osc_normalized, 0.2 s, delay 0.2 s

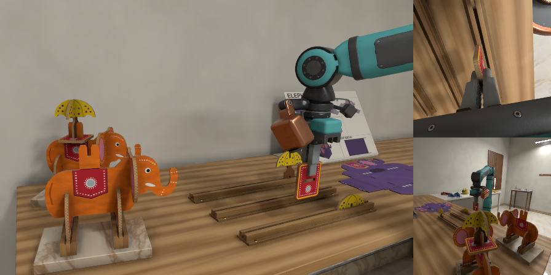R 454 126 133, 3 -1 -100, -99 17 -3, 5. Camera 19 754 348, 77 -60 -20, -61 -79 2

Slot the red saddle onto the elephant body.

[0.096, 0.253, 0.119, -0.040, -0.152, -0.032, 1.00]
